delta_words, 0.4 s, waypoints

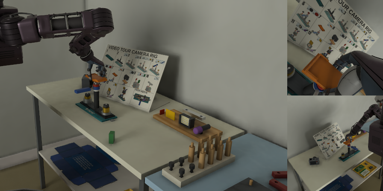R -217 457 1498, 0 100 0, 77 0 64, 47, tips 12 11 104, 20 71 106, 6 71 105, -8 36 47, -18 35 43. Base. Camera 636, 1 34 94, 100 -3 0

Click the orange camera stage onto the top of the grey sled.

R up 3 near 1 tipaway 0 close 15t505540486i498480497m499478494r500500500l500500500 B500500500
